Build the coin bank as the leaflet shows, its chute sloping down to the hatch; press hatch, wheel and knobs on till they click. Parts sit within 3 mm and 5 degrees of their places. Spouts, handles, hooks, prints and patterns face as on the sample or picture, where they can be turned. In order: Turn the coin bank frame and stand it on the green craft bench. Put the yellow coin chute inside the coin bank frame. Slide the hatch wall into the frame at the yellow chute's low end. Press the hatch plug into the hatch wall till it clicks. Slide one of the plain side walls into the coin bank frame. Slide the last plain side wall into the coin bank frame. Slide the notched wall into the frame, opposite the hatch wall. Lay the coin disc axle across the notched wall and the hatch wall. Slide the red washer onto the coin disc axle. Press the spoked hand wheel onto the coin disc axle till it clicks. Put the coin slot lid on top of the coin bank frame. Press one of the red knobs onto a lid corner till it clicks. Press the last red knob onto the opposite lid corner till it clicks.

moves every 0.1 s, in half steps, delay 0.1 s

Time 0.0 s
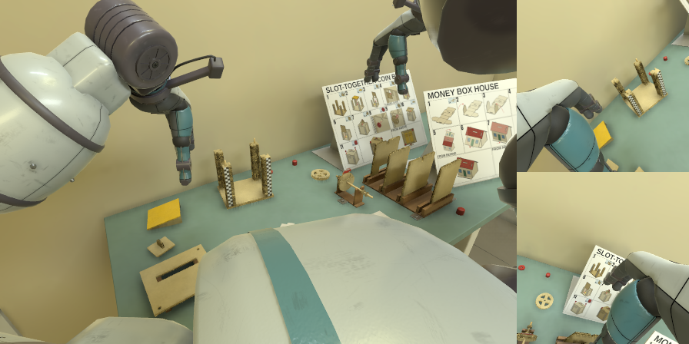C531 R580546443500600500479500598119t521486652i530630654m506630655e679545376 L459561378500600501521500402119t522514652i530370654m506370654e385562288

hold
B496497504
B486491514
B473482528
B462474538
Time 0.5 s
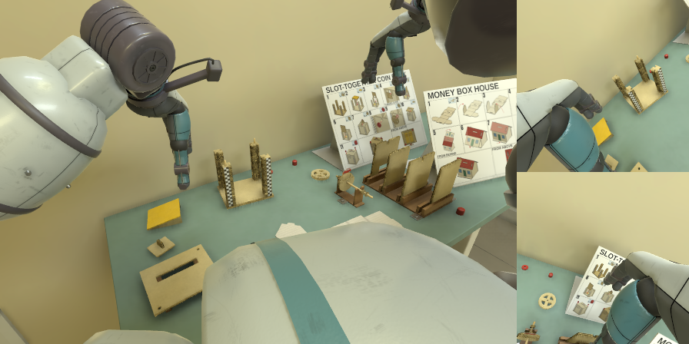C531 R576547440500600499475501597119t521486652i530630654m506630655e679545377 L458562371501600500525500403119t522514652i530370654m506370654e388562277

B457470543
B458470542
B465475536
B476484525
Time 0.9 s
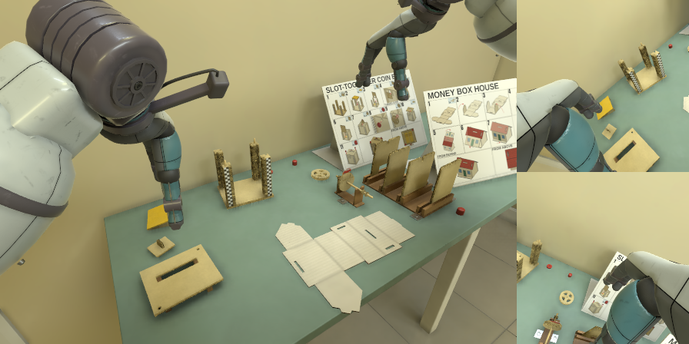C531 R570545425500600500464499593119t521486652i530630654m506630655e678545376 L461561342500600501537501407119t522514652i530370654m506370654e402562242

B490493511
hold
hold
hold
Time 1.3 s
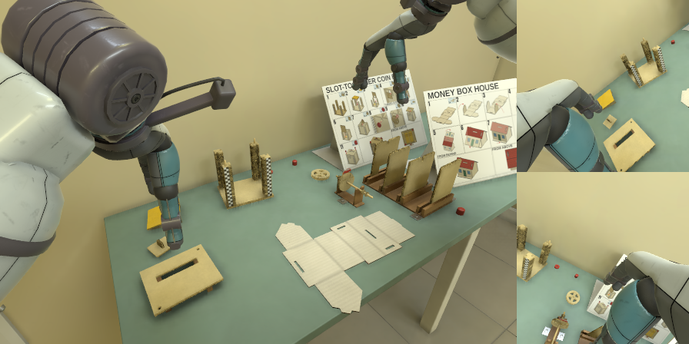C531 R568546424500600500462500592119t521486652i530630654m506630655e678545376 L460562339500600501538501408119t522514652i530370654m506370654e404562237

hold
hold
hold
hold
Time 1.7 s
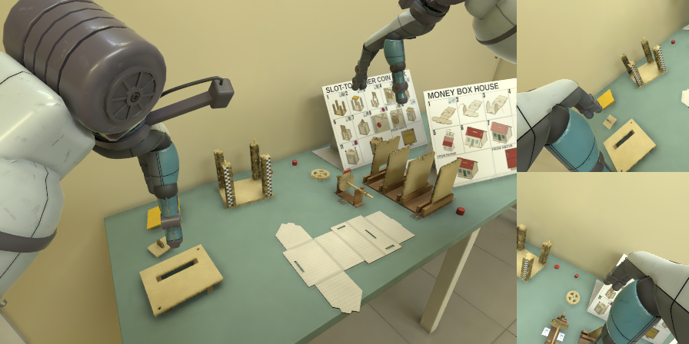C531 R568546424500600500462500593119t521486652i530630654m506630655e678545376 L461561339500600501538501408119t522514652i530370654m506370654e404562237

hold
hold
hold
R484506501501500496500t500503501i500497501m500497500
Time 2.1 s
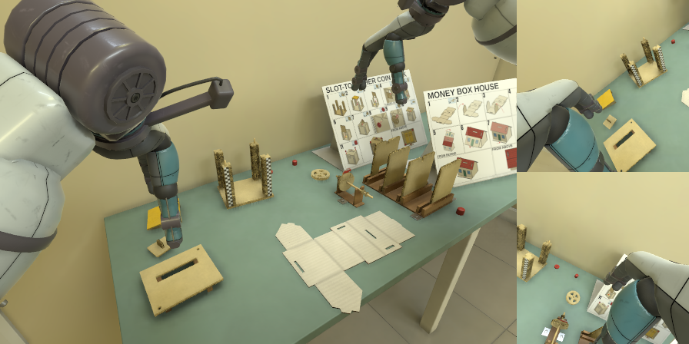C531 R568546424500600500462500593119t521486652i530630654m506630655e678545376 L461561339500600501538501408119t522514652i530370654m506370654e404562237

R464516504503500491500t500506501i500493501m500493500
R435532509506500485500t500510501i500490501m500490500
R411542513509502478500t500511501i500490500m500489500
R397548513510502474500t500510500i500491500m500489500e389490542
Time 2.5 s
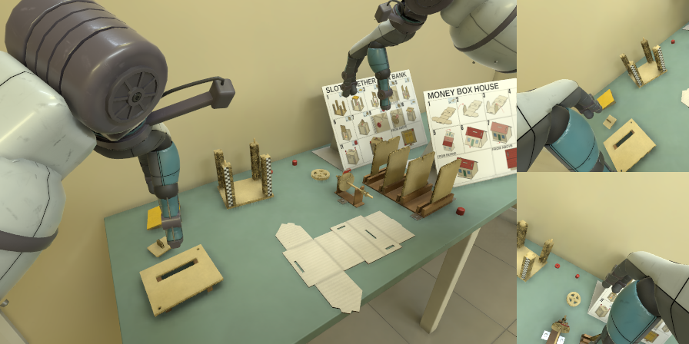C531 R556552426510599503463501593102t522497653i530619655m506620654e665545383 L461561339500600501538501408119t522514652i530370654m506370654e404562237

R392550511512500474500t500510500i500490500m500489500e384490537
R394550511512500474500t500510500i500490500m500489500e379488530
R394550511512500476500t500511500i500490500m500489500e376492524
R395550513512500476500t500511500i500490500m500489500e377494518
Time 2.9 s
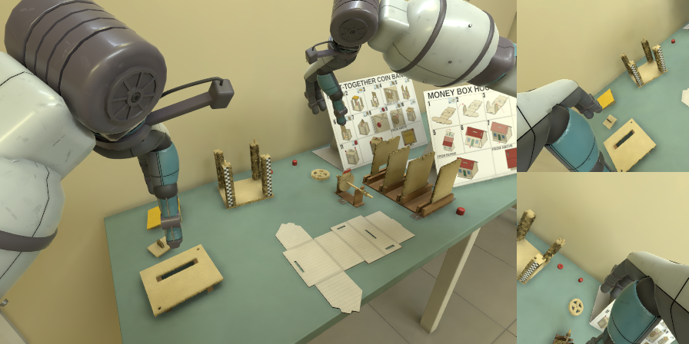C531 R535562428528595510463501593076t521509654i530606655m506606654e639542389 L461561339500600501538501408119t522514652i530370654m506370654e404562237

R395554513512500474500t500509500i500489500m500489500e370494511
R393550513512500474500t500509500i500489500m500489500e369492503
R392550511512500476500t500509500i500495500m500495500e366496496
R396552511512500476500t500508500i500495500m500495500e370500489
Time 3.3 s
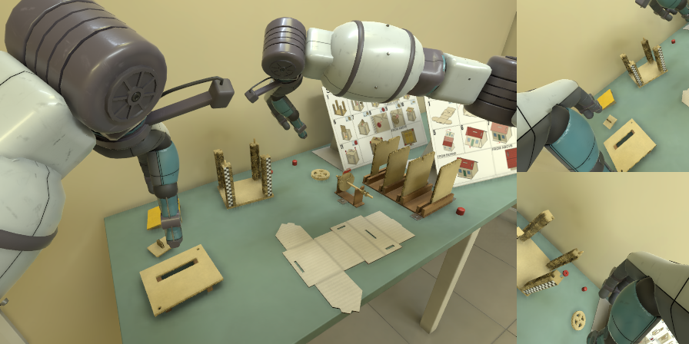C531 R514572431546587517464501593052t521521654i530594655m506593655e612541390 L461562339500600500538500408119t522514652i530370654m506370654e404562237

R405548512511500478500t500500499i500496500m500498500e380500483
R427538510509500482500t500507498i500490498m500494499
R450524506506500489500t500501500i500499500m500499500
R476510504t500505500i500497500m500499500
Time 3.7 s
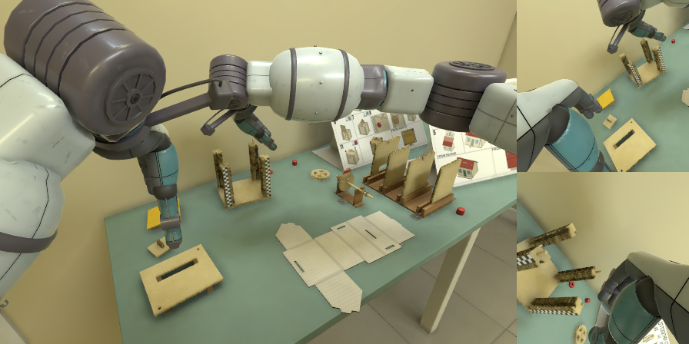C531 R498580433558579521465501594040t522527652i530587654m506589654e590542387 L460562339500600500538500408119t522514652i530370654m506370654e404562238

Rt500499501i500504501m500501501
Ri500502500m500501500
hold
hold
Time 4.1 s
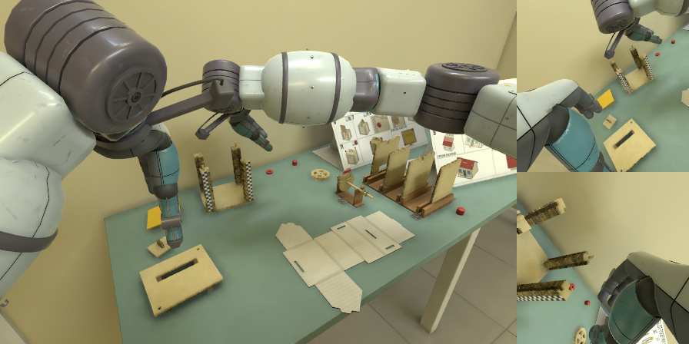C531 R497580434558579522465500594043t521526653i530590655m506590654e590542387 L461561339500600501538501408119t522514652i530370654m506370654e404562237

hold
R487500496
R472500490
R448500482
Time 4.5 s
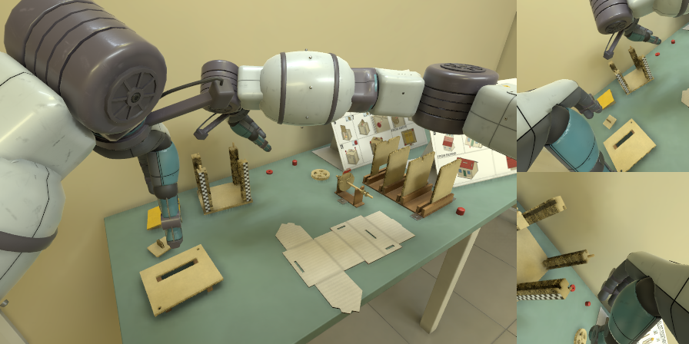C531 R495580433557579521465500594044t521526653i530590655m506590654e587542386 L461561339500600501538501408119t522514652i530370654m506370654e404562237

R433500476e438494478
R440502477
R461500486502498500500
R483500495
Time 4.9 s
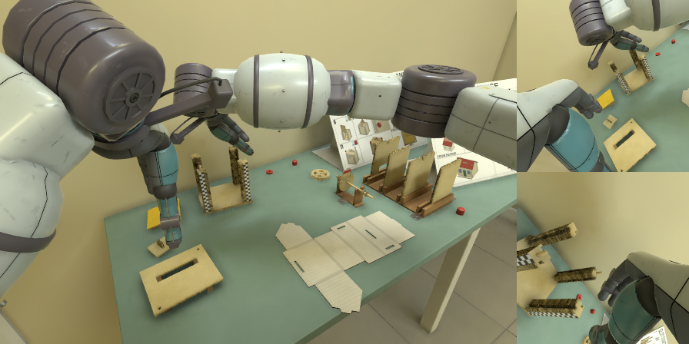C531 R483581428558579522464500593044t521526653i530590655m506590654e575541382 L460562339500600501538500408119t522514652i530370654m506370654e404562237

hold
R500500500500500500500
hold
R500504498
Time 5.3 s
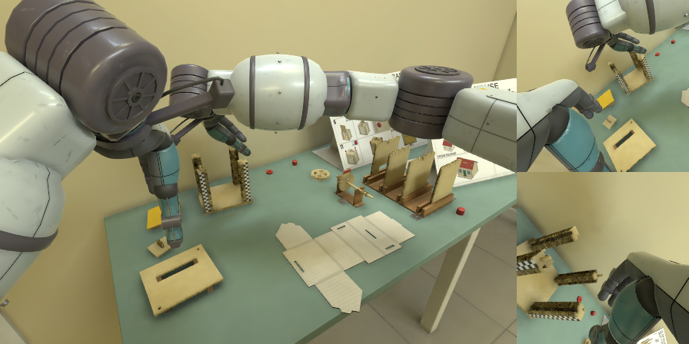C531 R482581428558579522464500593044t521526653i530590655m506590654e575541382 L461561339500600501538501408119t522514652i530370654m506370654e404562237

R498516498
R496532499
R494548499
R494556499500502500500
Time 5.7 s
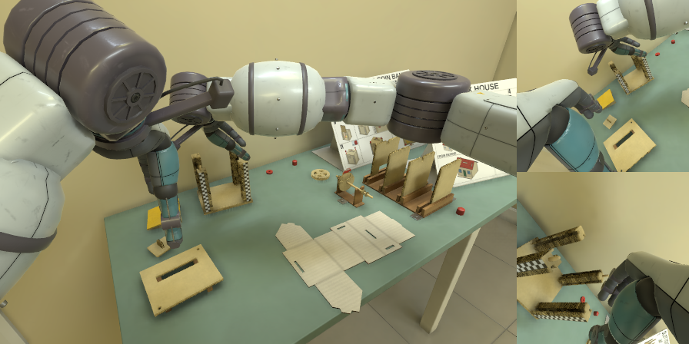C531 R482587428558579522464500593044t521526653i530590655m506590654e574545381 L461561339500600501538501408119t522514652i530370654m506370654e404562237

R496552499e498522498
R498540498500500500500
R502520500
hold
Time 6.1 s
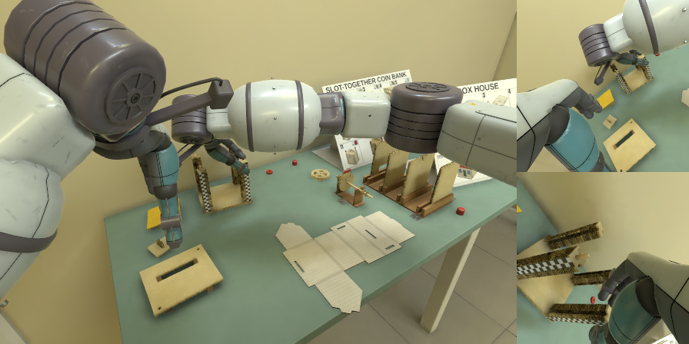C531 R481595428558578522465500594044t521526653i530590655m506590654e574549381 L461561339500600501538501408119t522514652i530370654m506370654e404562237

hold
hold
Rt500502500i500498500m500499500
Rt500505500i500495500m500495500
Rt500505500i500495500
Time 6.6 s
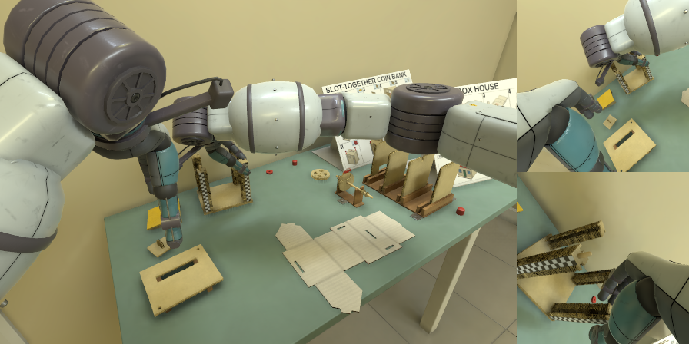C531 R481595428558578522465500594040t522528653i530588655m506589654e574549381 L461561339500600501538501408119t522514652i530370654m506370654e404562237

Rt500505500i500495500m500495500
Rt500504500i500495500m500495500
Rt500504500i500495500m500495500
Rt500504500i500495500m500495500
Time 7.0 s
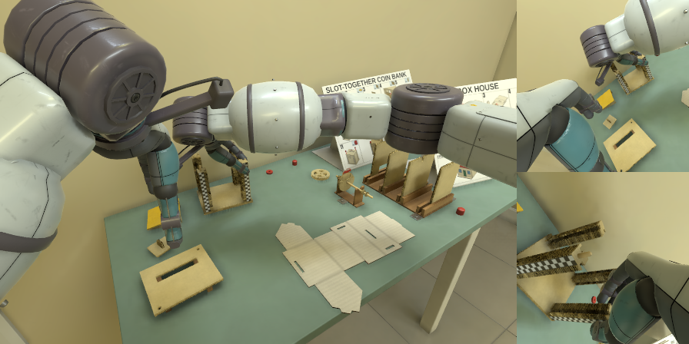C531 R481595428558578522465500594028t522534653i530581655m506582654e574549381 L461561339500600501538501408119t522514652i530370654m506370654e404562237

Rt500504500i500495500m500495500
Rt500504500i500495500m500495500
Rt499500500i500499500m500495500
Rt500503499i500498499m500500499
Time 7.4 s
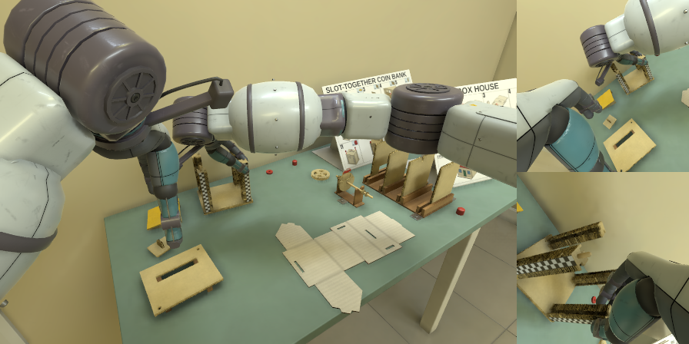C531 R481595428558578522465500594021t522536654i530578655m506577655e574549381 L461561339500600501538501408119t522514652i530370654m506370654e404562237

Rt500508498i500496498m500499499
Rt501513497i500493498m500498499
Ri500492498m500497499
Rt501512497m500496499
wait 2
R498484500
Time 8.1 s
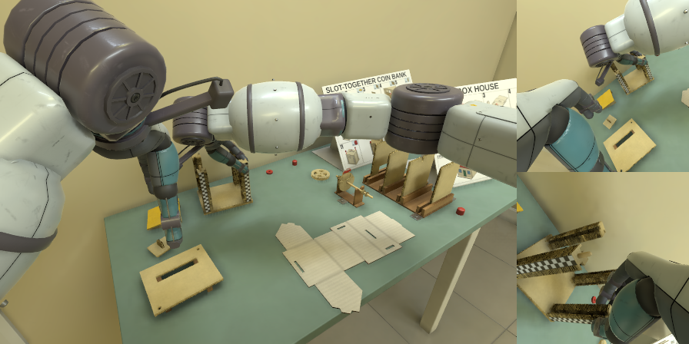C531 R481595428558578522465500594019t522537653i530577654m506577655e574549381 L461561339500600501538501408119t522514652i530370654m506370654e404562237

R500468500500498500500
R502462502500488500500
R505468505500476500500
R505482507498466500500
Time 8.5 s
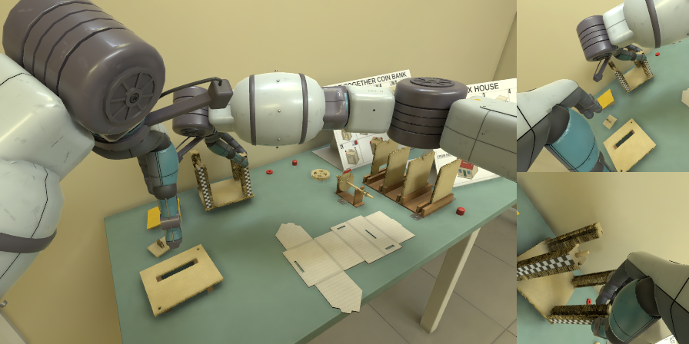C531 R481588429556578527457500590019t522538653i530577655m506578655e577546383 L460561339500600501538501408119t522514652i530370654m506370654e404562237

R508494509498462500500e560492521
R508502509500462500500e564494520
R507500507500462502500
R505502507498462502500
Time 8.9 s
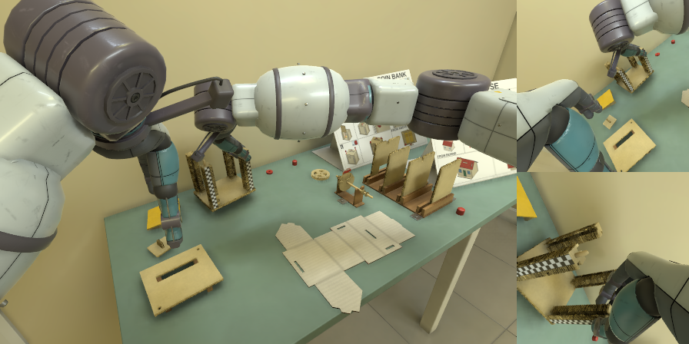C531 R482588431547578541433500575019t522538653i530577655m506578655e589545387 L461562339500600501538500408119t522514652i530370654m506370654e404562237

R508500509498462500500
R508502511498460500500
R508502511498460502500e565502512
R508502509498462502500
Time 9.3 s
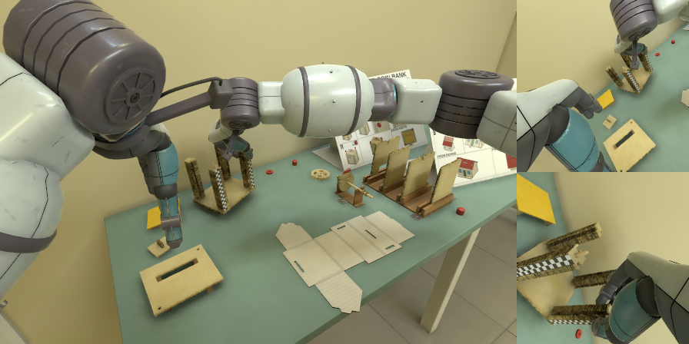C531 R483588433533578552415501553019t522538653i530577655m506578655e602546389 L461561339500600501538501408119t522514652i530370654m506370654e404562237

R510500509498462500500
R508502511498460500500
R508500513498460502500
R508502513498462502500
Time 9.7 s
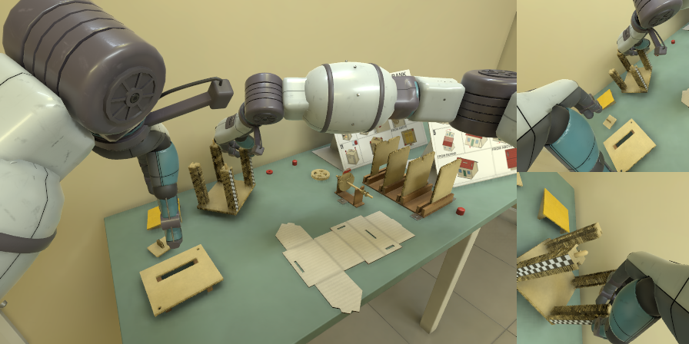C531 R484588436517578560404501527019t522538653i530577655m506578655e614547391 L461561339500600501538501408119t522514652i530370654m506370654e404562237

R510502513498462502500e551502502
R508502511498462500500e549498500
R508500513498460500500e540500499
R508500513498460500500e536504498
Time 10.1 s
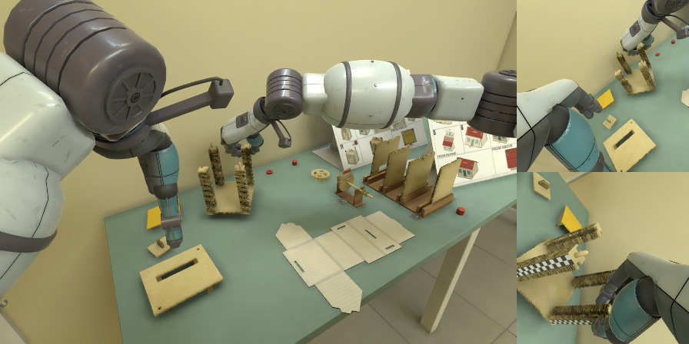C531 R485588438500579562400501499019t522538653i530577655m506578655e623548391 L461561339500600501538501408119t522514652i530370654m506370654e404562237

R509500515498462502500e532504499
R508500513498462502500
R508502513498460500500
R507500515498460500500
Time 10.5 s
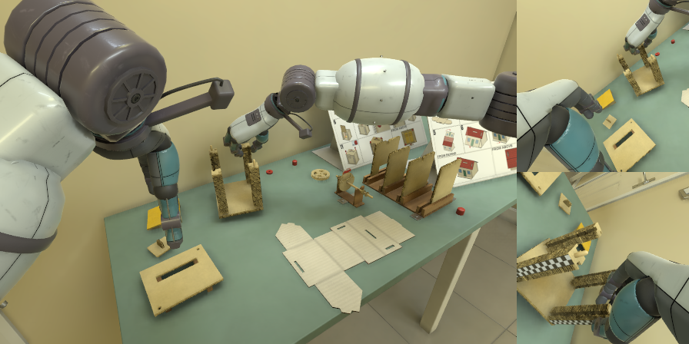C531 R486588441482579559405501470019t522538653i530577655m506578655e628549391 L461561339500600501538501408119t522514652i530370654m506370654e404562237

R507504515498464500500
R506516511498472500500
R503530508500480500500
R501534504500490500500
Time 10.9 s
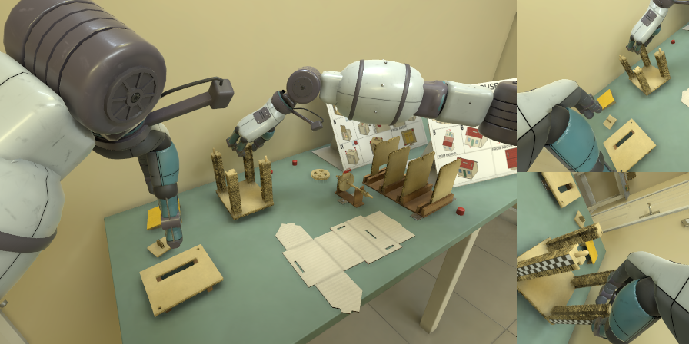C531 R486592443470579554413500451019t522538653i530577655m506578655e629555390 L461561339500600501538501408119t522514652i530370654m506370654e404562237

R500524502
R500510498
R502502498
Re500490502
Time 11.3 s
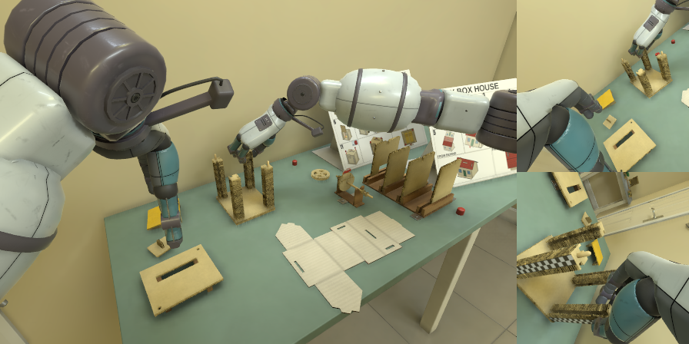C531 R486595443469579553414500450019t522538653i530577655m506578655e629557390 L461561339500600501538501408119t522514652i530370654m506370654e404562237

hold
hold
R500502500t501508498i500494498 L494506511t500499500i500501500m500502500
Rt500503499i500498499m500499499 L488516526t500496501i500505501m500505500
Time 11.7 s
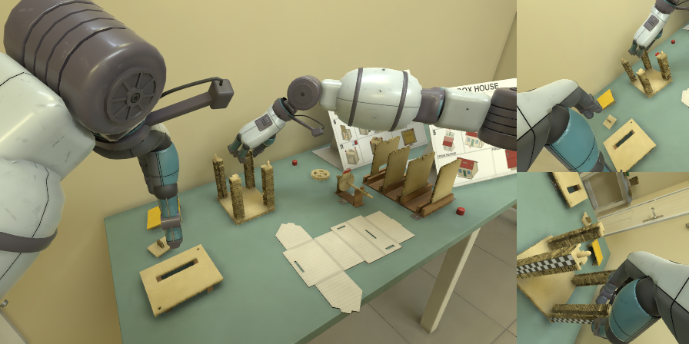C531 R486595443469579553413500450019t522537653i530577655m506578655e629556390 L460562340500600501538501408119t522513652i530371654m506370654e404563238

Rt500499500i500501500m500501500 L477532548500502500500t500496501i500505501m500505500
R498498500 L469544568t500493501i500506501m500505500
R498484500i500501500m500501500 L462550579500502500500t500496501i500501500m500501500
R500464500t500499500i500501500m500501500 L461552581500504500500t500492502i500504501m500502500e509526529
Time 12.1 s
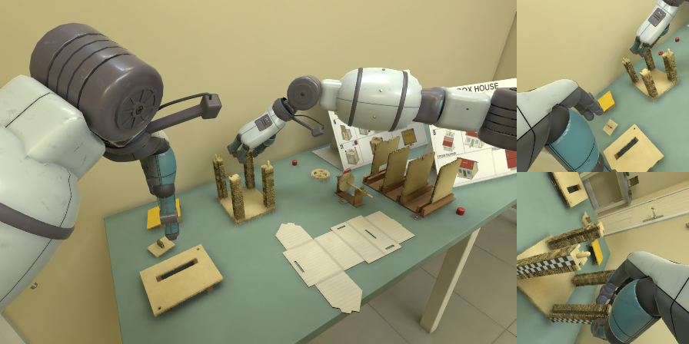C531 R486594443469579553413500450023t522536653i530579655m506579655e629556390 L454570352500600500537500407110t522507653i530378655m506376654e406568243

R504436499498502500500t500497500i500503500m500503500 L461552581t500499500i500500499
R510418498496506501500t500493500i500507500m500507500 L461550581502502502500t500497500i500502500
R522438498492518501500t500491500i500510500m500510500 L461552583504502501500t500490501i500506501m500504500
R533474501488530504500i500508500m500508500 L461554583502502502500t499502499i500501500m500501500
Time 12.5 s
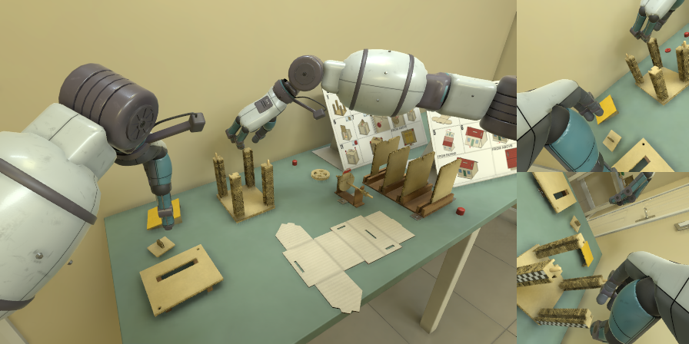C531 R489580443472580553411498455036t522530653i530586655m506586655e630549390 L446581370501600500535500406102t522501654i530380655m506378654e408574251

R539496504485536505500e540478497 L461554583502502502500i500499499m500501500
R541498503485536505500e542480495 L461552585502504502500e515522542
R540496499485534505500e539484494 L459552584i500498500e515518542
R540496499485534507500e538486494 L459548584502502502500e518518546
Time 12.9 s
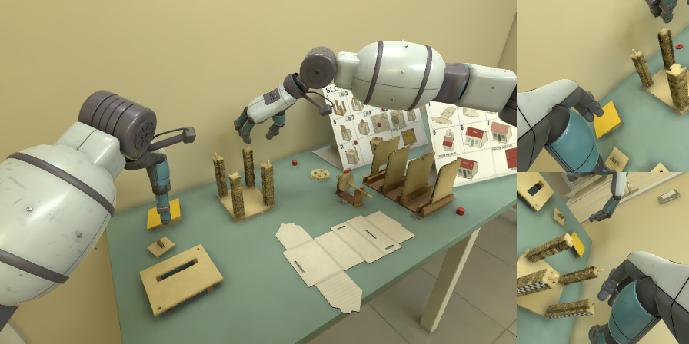C531 R497579443482585549402491480043t522526653i530590655m506590655e639545390 L437592387500600499533499406106t521505653i530379654m506379654e411579261

R541500501485536505500 L461552583502502502500e520522549
R541496503485536505500 L461550583502502502500e522520549
R541496501485534505500 L461550581502502502500e524518549
R541498501485534505500 L464546575504502501500e524514549
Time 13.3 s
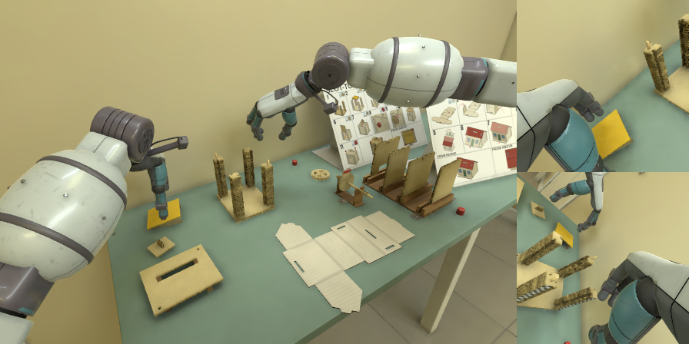C531 R506579443491590543401487507043t522526653i530590655m506590655e646543388 L429603404500600499531499405106t521506653i530379655m506379654e416583272

R541498501485536505500 L473534557
R541496501487536504500 L482524537502502502500
R540496499487534504500 L491510520
R540496499485534505500
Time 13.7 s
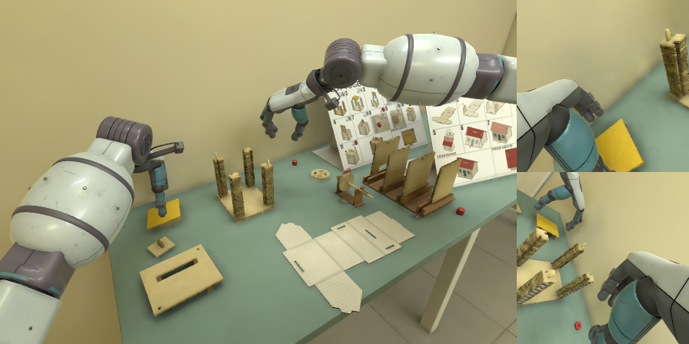C531 R515578443497594534407485533043t522526653i530590655m506590655e651542387 L425609413500600500530500405106t521506653i530379655m506379654e419584278

R543496503485536505500
R541496501485536505500
R541496503485536505500
R541498503484534503500
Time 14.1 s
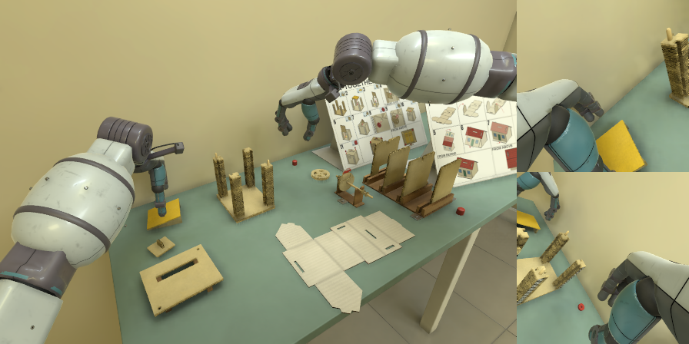C531 R524578443501597523420487558043t522526653i530590655m506590655e655542386 L425609413500600501530501405106t521506653i530379655m506379654e419584278

R541498503486534502500e513490496
R541498501487534504500e519486493
R543496501485536505500e519488493
R543494503485536505500e513496496
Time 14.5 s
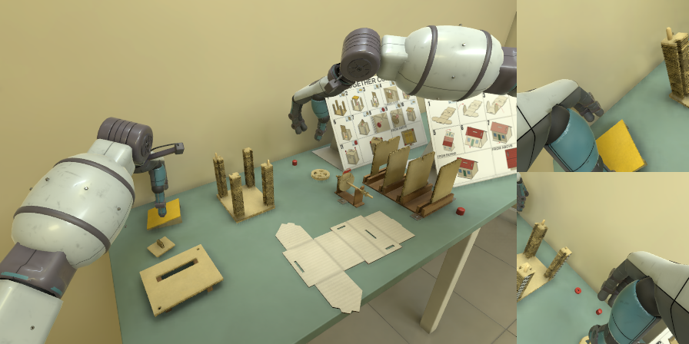C531 R533577443502599512437492578043t522526653i530590655m506590655e659540384 L425608413500600501530501405106t521506653i530379655m506379654e419584278

R543500503484534503500e513500496
R539500504486532502500e512498496
R531496503490524502500e508496497
R520500499494516501500e508496497
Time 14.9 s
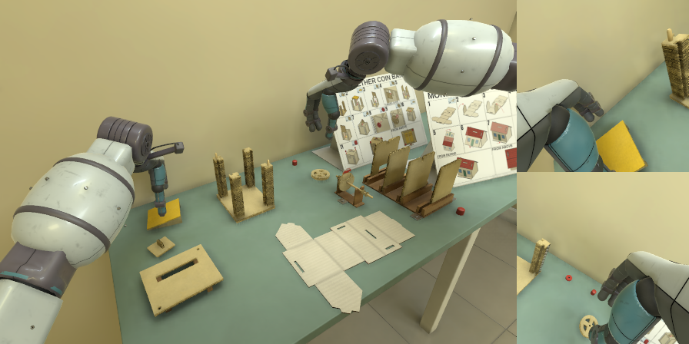C531 R542577443501600501457499590043t522526653i530590655m506590655e662540383 L425609413500600500530501405106t521506653i530379655m506379654e419585278

hold
R502502500
L500502500
hold
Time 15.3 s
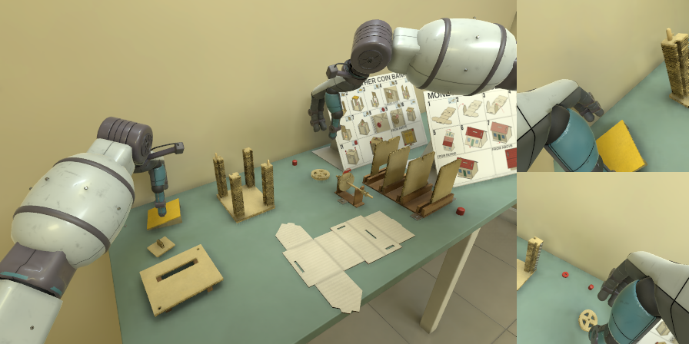C531 R543577443501600500459500591043t522526653i530590655m506590655e663539383 L425609413500600501530501405106t521506653i530379655m506379654e419584278

L500502500
L500512498
L497528496
L495544497500500498500
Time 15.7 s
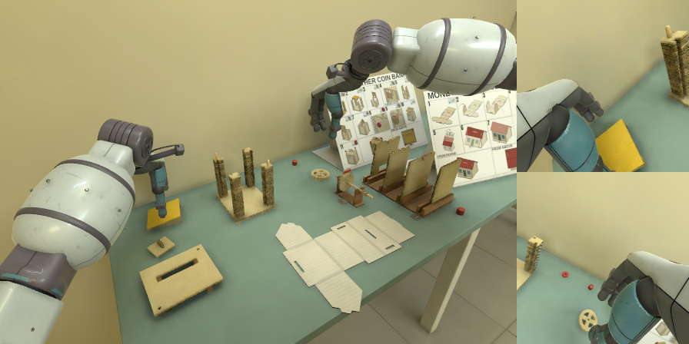C531 R543577443501600500459500591043t522526653i530590655m506590655e663539383 L425611413499600500530501405106t521506653i530379655m506379654e420586277

L495550497
L500546498
L500536498
L500518500
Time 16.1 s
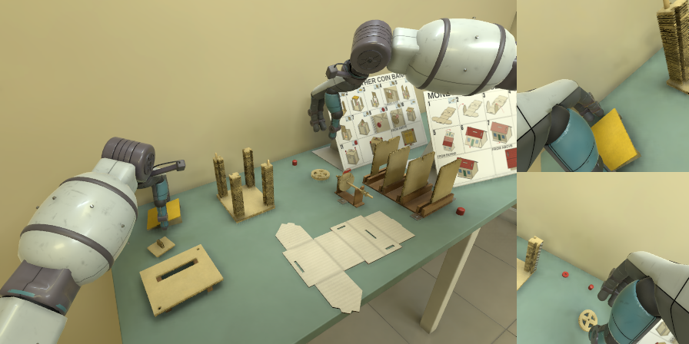C531 R543577443501600500459500591043t522526653i530590655m506590655e663539383 L424621412500600500530500405106t521506653i530379655m506379654e420590275

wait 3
Lt500496500i500503500m500504500
Lt500494500i500504500m500505500
Lt500494500i500504500m500505500
Lt500494500i500504500m500505500
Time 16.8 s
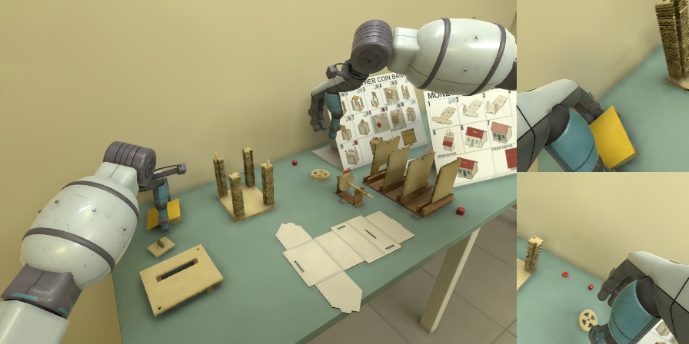C531 R543577443501600500459500591043t522526653i530590655m506590655e663539383 L424621412500600500530500405098t521501653i530382655m506383654e420590275

Lt500494500i500504500m500505500
Lt500494500i500504500m500505500
Lt500495500i500504500m500505500
Lt500499500i500504500m499500500
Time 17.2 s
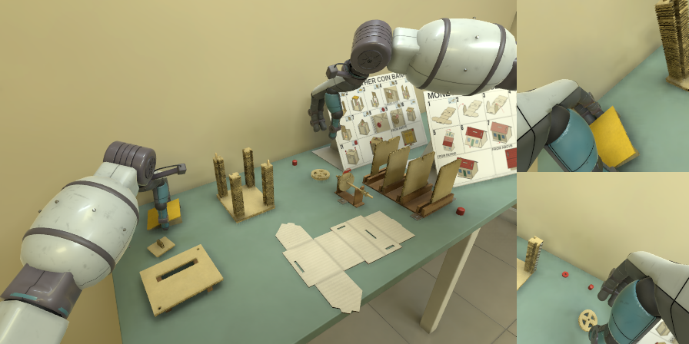C531 R543577443501600500459500591043t522526653i530590655m506590655e663539383 L424621412500600500530500405087t521495653i530387655m506388654e420590275

Li500504500
Lt500497500i500499500m500501500
Lt500495500i500499500
hold
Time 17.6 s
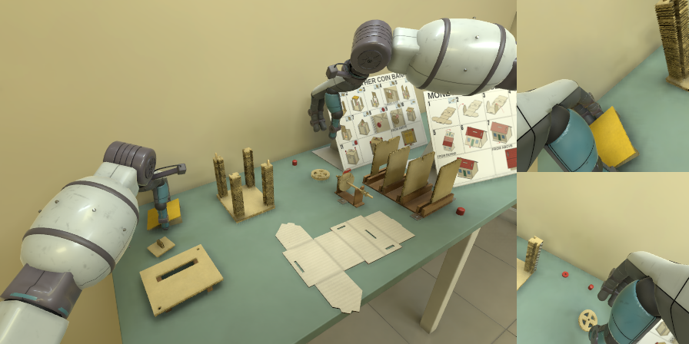C531 R543577443501600500459500591043t522526653i530590655m506590655e663539383 L424621412500600500530500405086t521494653i530388655m505388654e420590275

Li500502500m500502500
hold
hold
L502486500
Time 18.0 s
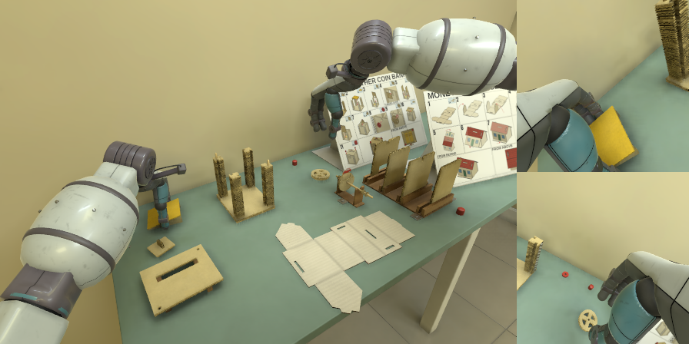C531 R543577443501600500459500591043t522526653i530590655m506590655e663539383 L424621412500600500530500405084t521493653i530389655m506388654e420590275

L506466501
L523442506500496500500e497474519
L542426511498494500500
L555414515498492500500
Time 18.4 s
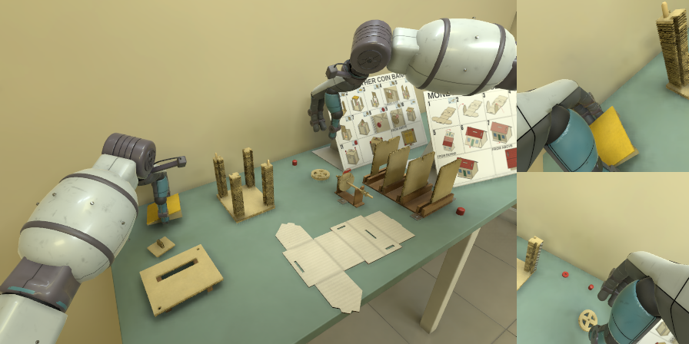C531 R543577443501600500459500591043t522526653i530590655m506590655e663539383 L427613413500600500532500405084t521493653i530389655m506388655e420586279

L559410517500492500500
L559410517500492500500
L559412515500494500500
L561412516500494502500i500502500m500503500e517458552
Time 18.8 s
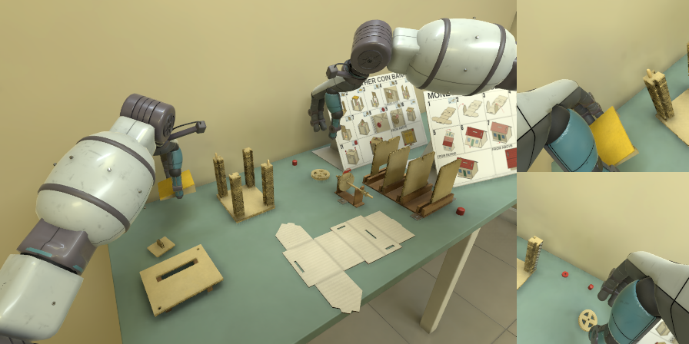C531 R543577443501600500459500591043t522526653i530590655m506590655e663539383 L440594417501600500537500407084t521493653i530389655m506388654e423580289

L564416518498492502500
L574430520498492500500
L589450524500492500500
L598472527500492500500
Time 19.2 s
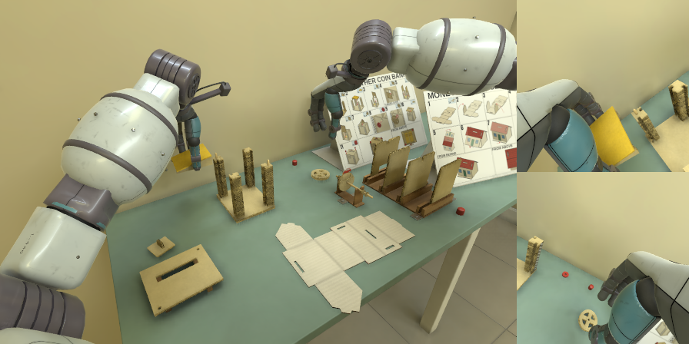C531 R543577443501600500459500591043t522526653i530590655m506590655e663539383 L455578420500600500542500409083t521493653i530390655m506389655e429573301

L600492526500492500500e544490558
L597514525500492500500
L587528522500494500500
L563534516500496500500
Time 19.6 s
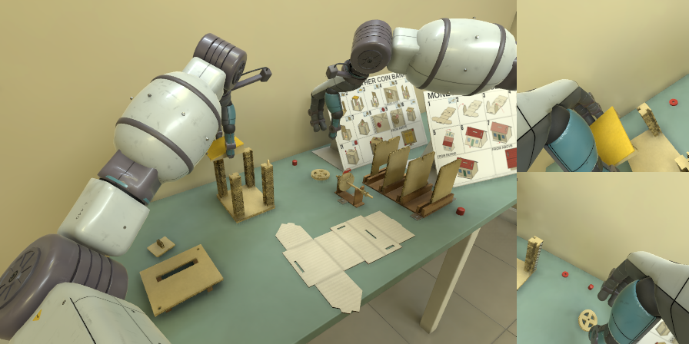C531 R543577443501600500459500591043t522526653i530590655m506590655e663539383 L475578426500600500548500412083t521493653i530390655m506389655e439573312

L536528510500496500500
L515516504
Lt500496500
hold
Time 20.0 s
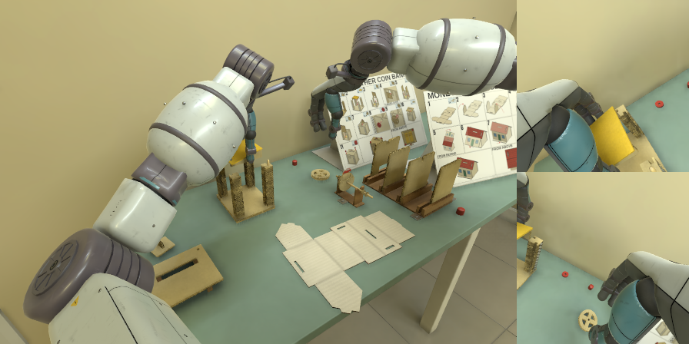C531 R543577443501600500459500591043t522526653i530590655m506590655e663539383 L482583428500600500550500413082t521493653i530390655m506390655e441575314

hold
R500500500 L500506500500502500500
L500510502
L500514502498502500500
